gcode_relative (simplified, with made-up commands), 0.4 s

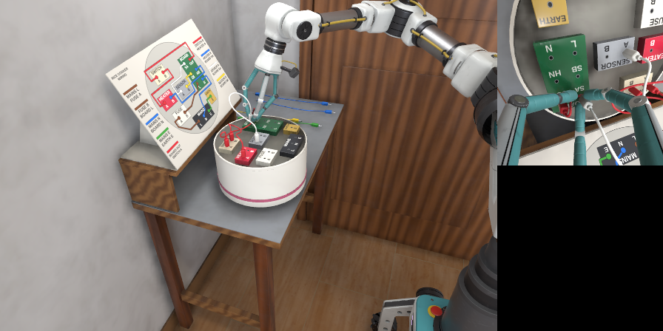R 713 -215 932, 26 26 -93, 63 68 36, 11, tips 0 -11 200, 11 6 201, -10 6 200. Base. Camera 351 764 1553, 29 -73 -61, -94 -32 -7

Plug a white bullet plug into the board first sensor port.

G91 G1 X0.2 Y0.7 Z-1.4 A0.0 B0.0 C0.0 S0.0
M100 (thumb) 0.0 1.3 -1.1
M100 (index) -1.4 -1.6 -2.1
M100 (middle) 1.3 -1.0 -0.3
